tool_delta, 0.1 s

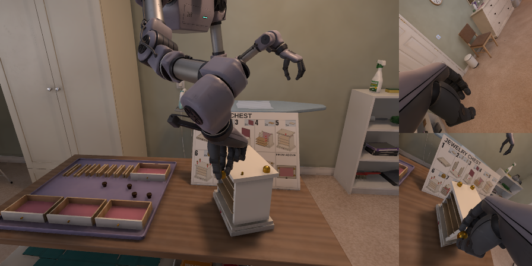R 49 282 488, 0 100 0, 49 0 87, 12, tips 15 31 124, 21 59 125, 5 58 125, -12 43 55, -28 40 51. L 465 137 1147, 12 99 0, -79 10 60, 25, tips 15 -27 124, 22 -67 125, 5 -66 125, -13 -67 122, -32 -68 110. Base. Camera 1329, -1 35 94, 100 2 0

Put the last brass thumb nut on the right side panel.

R501498499500500500488t501511496i499493498m500496498r500500500l500500500 L502501501500500500501t500500500i500500501m500500500r500500500l500500500 B505535525
